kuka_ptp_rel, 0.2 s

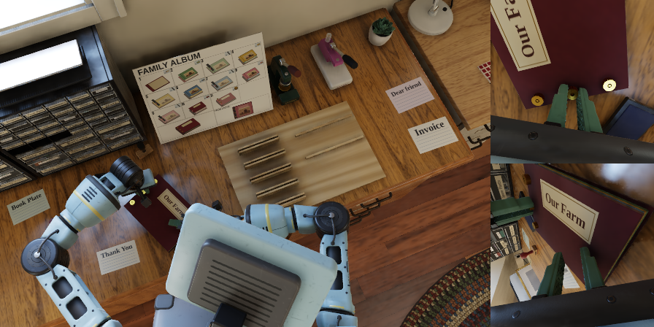R joints 115 11 -101 106 44 -36 -46, 453 171 50, 24 75 -61, -18 -59 -79, 24. L joints 120 47 -91 91 -92 86 -119, 569 284 42, 0 0 -100, -30 95 0, 14. Torso joints 304. Base. Camera 177 -44 1435, 32 -1 -95, -3 -100 0

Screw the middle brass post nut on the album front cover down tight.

R: PTP_REL {A1 -0.06, A2 -0.01, A3 -0.03, A4 -0.05, A5 -0.04, A6 0.03, A7 -0.01}
R: GRIP(25.7)
L: PTP_REL {A1 0.30, A2 -0.01, A3 -0.55, A4 -0.07, A5 0.30, A6 -0.38, A7 -22.02}
L: GRIP(9.5)
